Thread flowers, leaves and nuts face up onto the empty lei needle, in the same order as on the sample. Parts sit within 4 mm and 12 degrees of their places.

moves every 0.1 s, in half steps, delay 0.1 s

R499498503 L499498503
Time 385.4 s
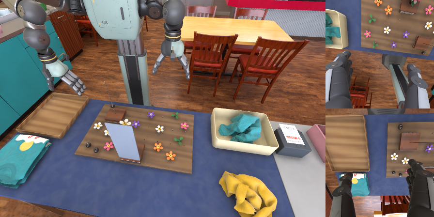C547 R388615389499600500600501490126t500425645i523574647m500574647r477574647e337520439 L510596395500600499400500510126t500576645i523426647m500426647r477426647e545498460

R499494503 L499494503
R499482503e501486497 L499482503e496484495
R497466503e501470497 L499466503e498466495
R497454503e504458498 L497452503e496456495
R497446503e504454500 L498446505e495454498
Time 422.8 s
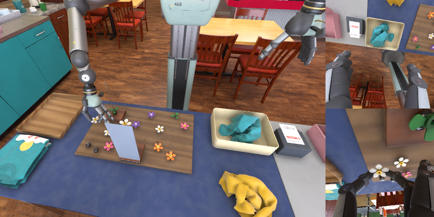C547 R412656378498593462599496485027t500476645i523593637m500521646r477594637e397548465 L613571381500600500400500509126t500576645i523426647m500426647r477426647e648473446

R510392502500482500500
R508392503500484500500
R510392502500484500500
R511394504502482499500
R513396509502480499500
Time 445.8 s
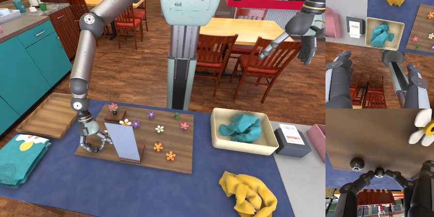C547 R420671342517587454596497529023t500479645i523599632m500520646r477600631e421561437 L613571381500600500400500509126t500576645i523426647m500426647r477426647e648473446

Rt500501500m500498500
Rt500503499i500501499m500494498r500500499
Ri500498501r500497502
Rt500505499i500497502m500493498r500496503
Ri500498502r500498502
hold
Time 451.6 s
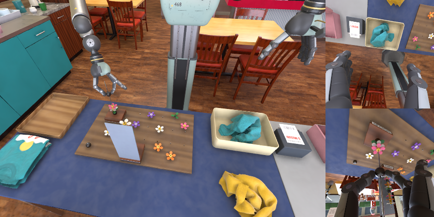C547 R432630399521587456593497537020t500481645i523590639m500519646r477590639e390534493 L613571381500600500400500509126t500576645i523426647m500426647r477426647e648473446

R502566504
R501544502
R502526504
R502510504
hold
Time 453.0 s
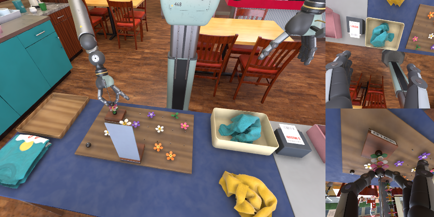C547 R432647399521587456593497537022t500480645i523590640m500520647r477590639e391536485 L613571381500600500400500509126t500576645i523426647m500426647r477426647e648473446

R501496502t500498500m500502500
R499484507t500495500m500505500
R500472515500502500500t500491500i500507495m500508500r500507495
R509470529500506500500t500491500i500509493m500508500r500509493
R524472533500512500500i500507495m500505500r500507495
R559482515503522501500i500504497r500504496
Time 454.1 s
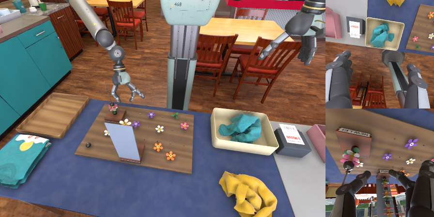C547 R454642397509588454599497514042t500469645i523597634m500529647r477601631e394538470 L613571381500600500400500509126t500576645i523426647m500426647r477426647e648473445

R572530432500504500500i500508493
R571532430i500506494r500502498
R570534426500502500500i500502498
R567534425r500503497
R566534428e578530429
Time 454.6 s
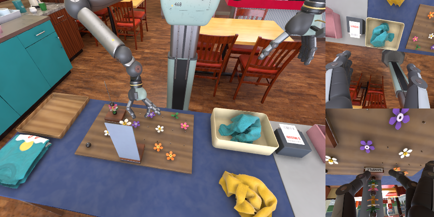C547 R474651377507588453600497509042t500469645i523601630m500529647r477600631e411545441 L613571381500600499400500509126t500576645i523426647m500426647r477426647e648473446

R567534425499502498500i500503497e584528433
R568534427
R563530431500502500500
R551524448
R531516466
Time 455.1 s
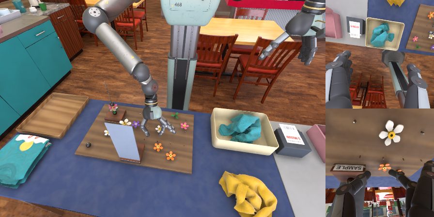C547 R493661356507588454600496508042t500469645i523600631m500529647r477600631e434554424 L614571381500600499400500509126t500576645i523426647m500426647r477426647e648473446

R515506484
hold
hold
hold
hold
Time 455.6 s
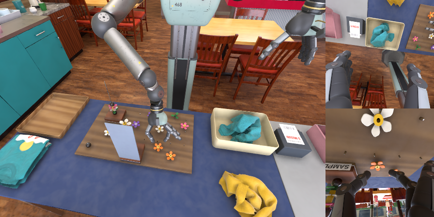C547 R498663351506588454600497507042t500469645i523600631m500529647r477600631e440557421 L614571381499600500400500509126t500576645i523426647m500426647r477426647e648473446

hold
R496500502
R496500500
hold
hold
hold
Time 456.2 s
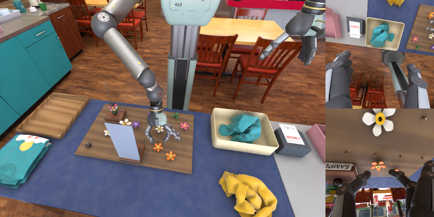C547 R497663351506588454600497507042t500469645i523600631m500529647r477600631e440557421 L614571381499600500400500509126t500576645i523426647m500426647r477426647e648473446

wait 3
R496510500
R494524496
R495528498
R497524499
R498520501
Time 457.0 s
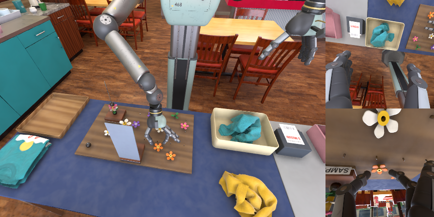C547 R497667350507588454600497508042t500469645i523600631m500529647r477600631e442559422 L614571381499600500400499509126t500576645i523426647m500426647r477426647e648473446

R498516501
R499510503
R499502503
hold
hold
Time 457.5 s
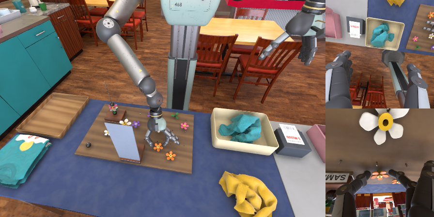C547 R497671350507588454600497508042t500469645i523600631m500529647r477600631e443562422 L614571381499600500400500509126t500576645i523426647m500426647r477426647e648473446

Rt500503500i500502498m500498500r500502498
Rt500506500m500495500
hold
Rt500506500m500495500
Rt500506500m500495500
Rt500506500m500494500
Rt500503499m500495499
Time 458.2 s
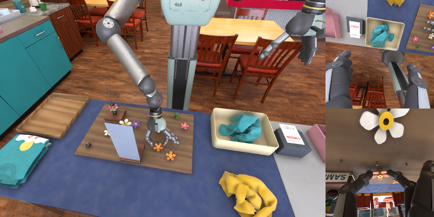C547 R497671350507588454600497508031t500475646i523600632m500524647r477600632e443562422 L614571381499600500400499509126t500576645i523426647m500426647r477426647e648473446

Rt500504498i500499500m500493497r500499500
Rt500506498i500498502m500491497r500498502
Ri500497502r500497502
Ri500499501r500499501
Ri500499501r500499501
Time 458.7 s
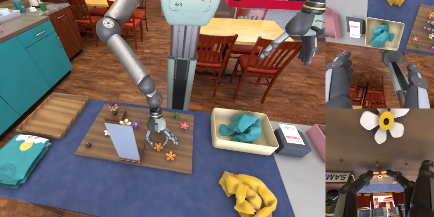C547 R497671350507588454600497508028t500477645i523596635m500522646r477596635e443562422 L614571381499600500400499509126t500576645i523426647m500426647r477426647e648473446

hold
R497496503t500506498m500492498
R497480503i500499500r500499500e498484495
R494460505
R478446519500498500500
R463436535500494500500t500505499i500496503r500496503
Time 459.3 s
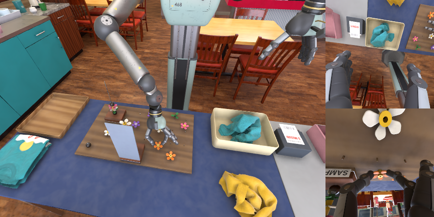C547 R496667350506588453600497508026t500478645i523593637m500522646r477593637e441558421 L614571381499600500400499509126t500576645i523426647m500426647r477426647e648473446

R448432546500492500500i500494504m500492498r500494504
R440428552500492500500
R439426554500492500500i500497501r500498501e422444547
R439424554500490500500i500498501r500498501e426444554
R439426554500490500500e431448560
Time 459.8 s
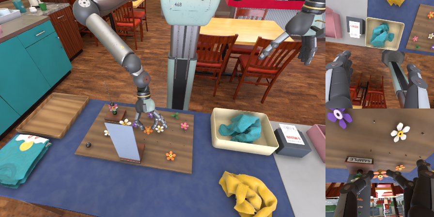C547 R482649362509588454599497514026t500478645i523587640m500521646r477588640e420545431 L613571381499600500400499509126t500576645i523426647m500426647r477426647e648473446

R439428554500492500500
R441428553502492499500
R441428553502492499500
R439426554500492500500
R439426554500492500500
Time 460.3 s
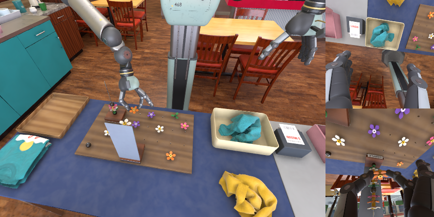C547 R466629377514588455597496522025t500478645i523587641m500521646r477587641e402533452 L614571381499600500400500509126t500576645i523426647m500426647r477426647e648473446

R441426553500490500500
R439426554500490500500
R437430555501492502500
R433436555501492502500
R430452554502492499500
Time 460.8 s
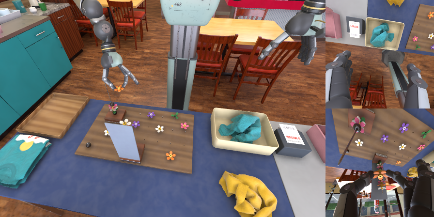C547 R449609392517588456595497531025t500478645i523587641m500521646r477587641e391528481 L613571381499600500400500509126t500576645i523426647m500426647r477426647e648473446

R426466554502492499500
R435482541501494502500
R455496521501496502500
R479504498
R499506483
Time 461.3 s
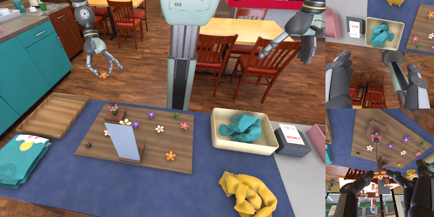C547 R431601403520588457593496537025t500478645i523587641m500521646r477587641e390532503 L613570381500600499400500509126t500576645i523426647m500426647r477426647e648473446

hold
R505500498
hold
hold
hold
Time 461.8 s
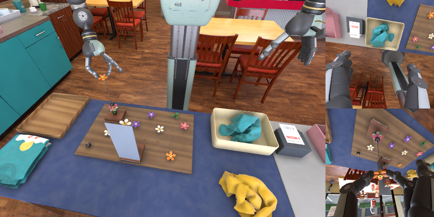C547 R431602400520588458593497537025t500478645i523587641m500521646r477587641e390531500 L613571381500600500400500509126t500576645i523426647m500426647r477426647e648473446

hold
hold
R503498501
hold
hold
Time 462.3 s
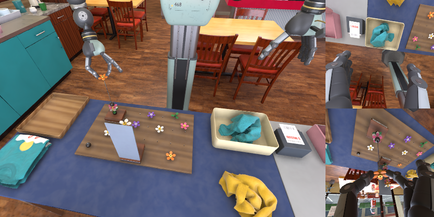C547 R431602400520588458593497537025t500478645i523587641m500521646r477587641e390531500 L613571381500600500400500509126t500576645i523426647m500426647r477426647e648473446

hold
hold
hold
hold
R501506502
R501514502
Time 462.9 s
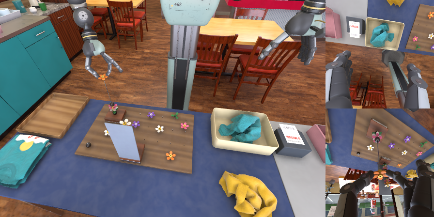C547 R431602400520588458593497537025t500478645i523587641m500521646r477587641e390531500 L613571381500600500400500509126t500576645i523426647m500426647r477426647e648473446

R501514502
R501512502
R502514504500498500500
R502520504500496500500
R501534502500490500500
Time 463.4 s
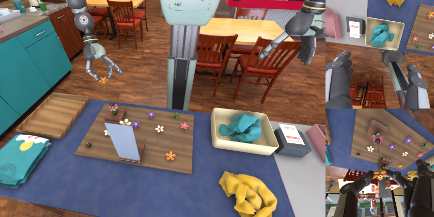C547 R431607400520588458593497537025t500478645i523587641m500521646r477587641e390531500 L613571381500600500400500509126t500576645i523426647m500426647r477426647e648473446

R498552501500482500500
R498568501498476501500
R496578500498474501500
R496582502500472500500
R498580501500472500500e500504452
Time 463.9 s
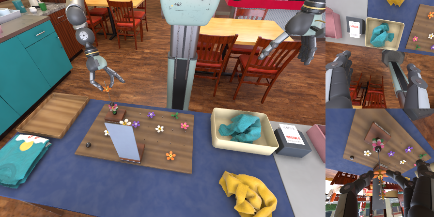C547 R431622400527588462585497553025t500478645i523587641m500521646r477587641e390532495 L613571381500600499400500509126t500576645i523426647m500426647r477426647e648473446

R498568501500476500500e501498453
R498552501500482500500e504502456
R501536502498490501500e504508474
R502522504
R502508504500500500500
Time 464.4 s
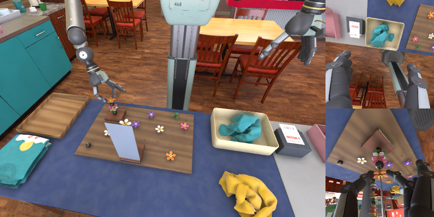C547 R430640400534588468573497569025t500478645i523587641m500521646r477587641e390534485 L613571381500600500400500509126t500576645i523426647m500426647r477426647e648473446

R501500502
hold
hold
R501500502t500504499m500495499
Rt500501500m500498500
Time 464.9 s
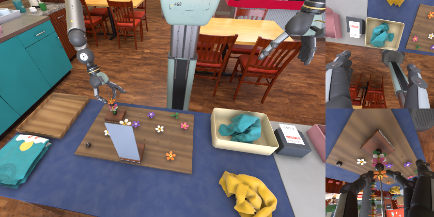C547 R430641400534588468573496569025t500478645i523587641m500521646r477587641e390534484 L613571381500600500400500509126t500576645i523426647m500426647r477426647e648473446

Rt500499500m500501500
hold
Rt500499500m500501500
R501496502t500499500
R498486505t500497500m500503500
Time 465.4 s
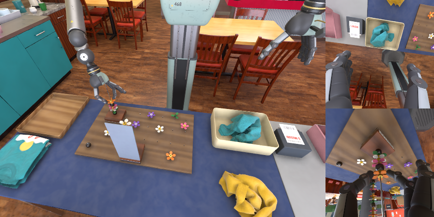C547 R430641400534588468573496569029t500477645i523587641m500523647r477587641e391534484 L613571381500600500400500509126t500576645i523426647m500426647r477426647e648473446

R492474512t500491499i500505497m500507499r500505497
R477470526500504500500i500510493r500510493
R461472535500510500500t500495500i500512491m500504500r500512491
R451474531497520499500t500498500i500511492r500511492
R453480522497530499500r500507494
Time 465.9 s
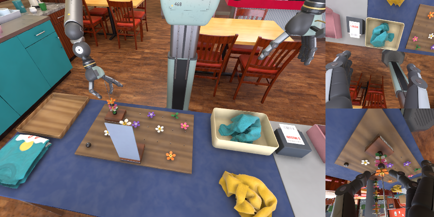C547 R423635405533588466576497564043t500469645i523596634m500529646r477596634e390533494 L613571381500600500400500509126t500576645i523426647m500426647r477426647e648473446

R453482517499536498500i500504497r500504497
R456482514499536498500r500501499
R458482510498534501500i500501499r500503497
R459482506498534501500r500503497
R461486500497536499500
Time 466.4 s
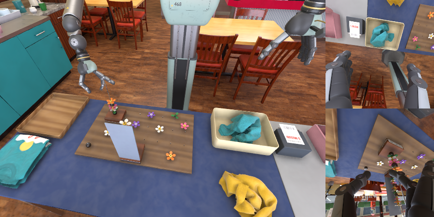C547 R410630408521587456593496536043t500469645i523601631m500530647r477600631e391533508 L613571381500600500400500509126t500576645i523426647m500426647r477426647e648473446

R464490492497536499500i500502498r500503497
R469494479498536501500
R473498466498534501500
R478504453498536501500
R485508439498536501500
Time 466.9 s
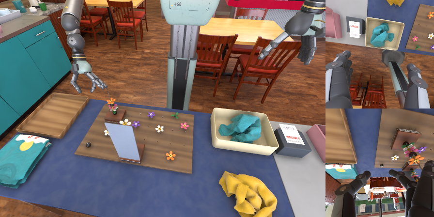C547 R400629402505586450600496503043t500469645i523601631m500529647r477600631e391533508 L613570381500600499400500509126t500576645i523426647m500426647r477426647e648473446

R491512427498534501500i500503497
R493514422498534501500
R493514417496536502500e506496394
R494516415496536502500
R494514419496534502500
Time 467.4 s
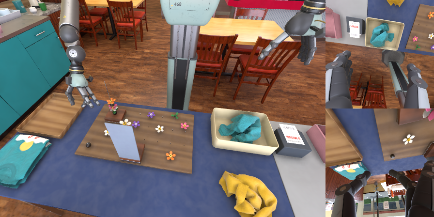C547 R397633380487585450595496469043t500469645i523601631m500529647r477600631e391533484 L613571381500600500400500509126t500576645i523426647m500426647r477426647e648473446

R498518424498534501500
R503518430498534501500
R512524440498536501500e542516404
R526530460496536502500e546520413
R539534475497536503500
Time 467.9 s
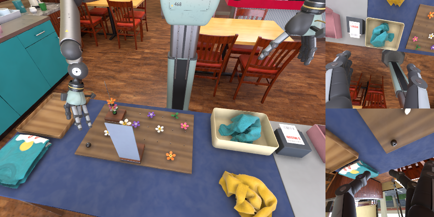C547 R397640361471585455580496440043t500469645i523601631m500529647r477600631e399536457 L613571381500600499400500509126t500576645i523426647m500426647r477426647e648473446

R552538498499534503500
R568546515498534501500
R576552527498536501500
R580552530498536501500
R580552530499534503500e569550444
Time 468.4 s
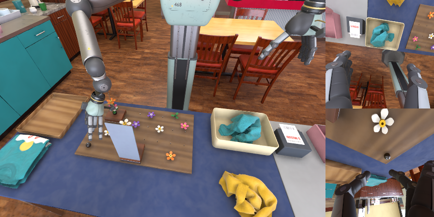C547 R414653362456584467555496417043t500469645i523601631m500529647r477600631e411545440 L613570381500600499400500509126t500576645i523426647m500426647r477426647e648473446

R571548529499532503500
R556536523498526501500
R537524518500518500500
R518510510
R502502505
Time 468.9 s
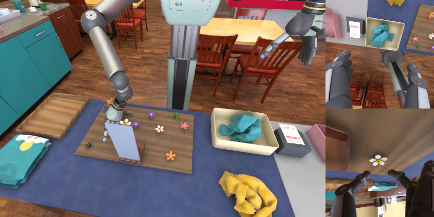C547 R429663368449583477534496406043t500469645i523601631m500529647r477600631e426557430 L614571381499600500400500509126t500576645i523426647m500426647r477426647e648473446

hold
hold
hold
hold
hold
R496510500
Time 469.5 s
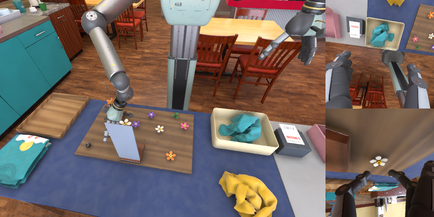C547 R429663369449583477535496406043t500469645i523601631m500529647r477600631e427558430 L614571381499600500400500509126t500576645i523426647m500426647r477426647e648473446

R493524499
R493528499
R496524500
R498522501
R499516503
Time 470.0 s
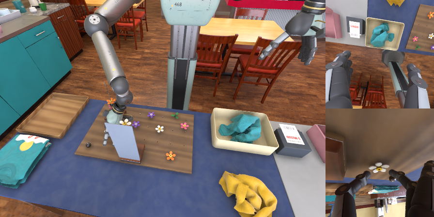C547 R428670368449583478535496406043t500469645i523601631m500529647r477600631e429561430 L613571381500600500400500509126t500576645i523426647m500426647r477426647e648473446

R499508503
hold
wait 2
Rt500503500i500502498m500496500r500502498
Rt500505500m500495500
Rm500495500
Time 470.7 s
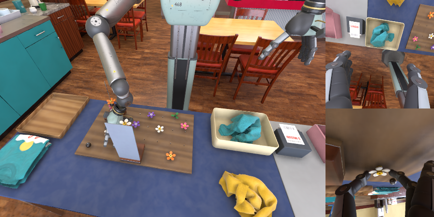C547 R428672368449583477535496406040t500470645i523600631m500528647r477600632e429562430 L614571381499600500400500509126t500576645i523426647m500426647r477426647e648473446

Rt500505500m500495500r500503497
Rt500505500m500495500
Rt500505500m500495500
Rt500499500m500498500
Rt500503499i500502498m500495498r500503498
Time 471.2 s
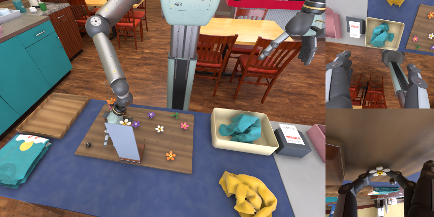C547 R428672368449583477535496406030t500476645i523600632m500523647r477599632e429562430 L614571381499600500400500509126t500576645i523426647m500426647r477426647e648473446

Rt500504499i500499501m500493498r500499500
Rt500506499i500497503m500493498r500497502
Ri500496503r500494504
Ri500496503r500494505
Ri500497502r500494505
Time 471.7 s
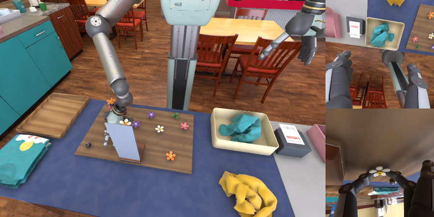C547 R428672368449583477535496406028t500476645i523596635m500522646r477596634e429562430 L614571381500600500400500509126t500576645i523426647m500426647r477426647e648473446

Ri500496503m500493498r500494504
hold
R501488502i500496503r500498501
R501468502i500498501r500497502
R501448502500494500500
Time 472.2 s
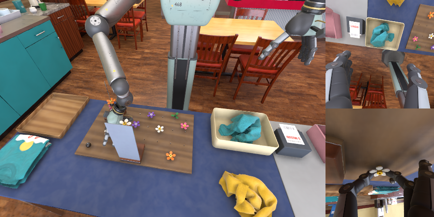C547 R428670368449583477535496406027t500477645i523591638m500521646r477589639e429562430 L614571381499600500400500509126t500576645i523426647m500426647r477426647e648473446

R499434503500484500500e466454507
R499418503500474500500i500498501e454438515
R499408503500468500500i500497502
R499402503500466500500
R501402502500464500500
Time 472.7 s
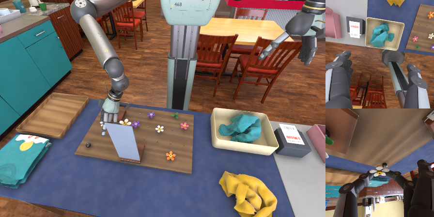C547 R428649368455583467554496416027t500477645i523589640m500521646r477587641e417548435 L614571381499600500400499509126t500576645i523426647m500426647r477426647e648473446

R500404500500464500500
R498402501500466500500
R499404503500466500500e462452552
R500408504500464500500e461454555
R501418511500464500500
